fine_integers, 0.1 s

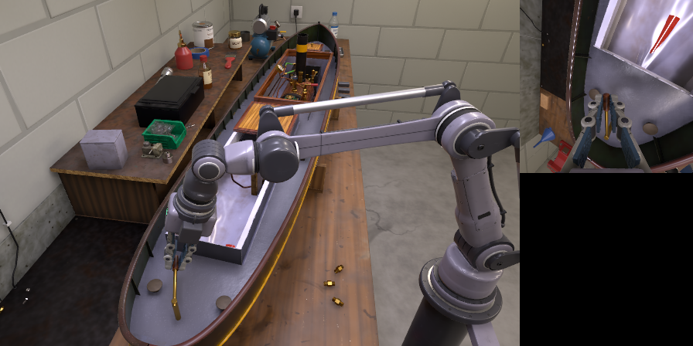R 590 164 1068, 33 5 -94, -89 -30 -33, 11. Camera 361 567 1588, 14 -79 -59, -99 -17 0
58968,16442,106797,-23246,16947,-3522,1077

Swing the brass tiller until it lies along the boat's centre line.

57660,16146,106797,-21893,18927,-3827,36
